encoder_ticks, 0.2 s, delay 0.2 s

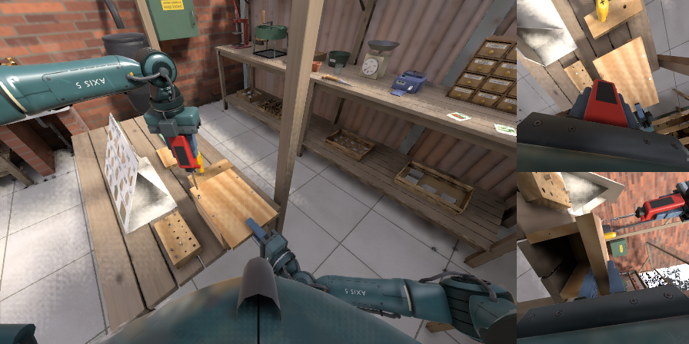R joints 29 33 -89 102 -80 -43 27, 404 24 129, 78 63 0, 0 0 100, 18. L joints 103 39 -100 88 -80 89 -132, 513 199 319, -1 0 -100, 0 -100 0, 42. Torso joints 482. Base. Head 0 44. Camera 112 0 634, 72 0 -70, 0 -100 0
2372,2422,1031,3208,1142,1556,2352,18,3218,2492,914,3047,1142,3060,544,42,482,0,0,2048,2048,2549

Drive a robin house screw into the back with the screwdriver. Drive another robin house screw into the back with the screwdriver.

2373,2423,1031,3211,1152,1560,2344,0,3215,2502,914,3070,1138,3055,558,32,482,0,0,2048,2048,2549
